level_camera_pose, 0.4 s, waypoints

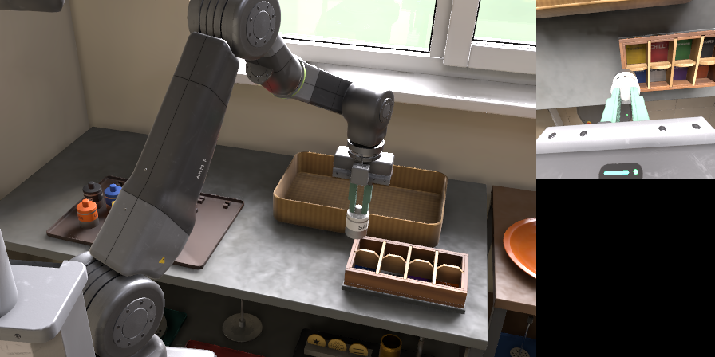R 187 685 1032, -1 100 0, 96 1 -29, 14. Base. Camera 858, 0 51 86, 100 0 0
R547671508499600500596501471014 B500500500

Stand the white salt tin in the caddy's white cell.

R564677498500600500596500470000
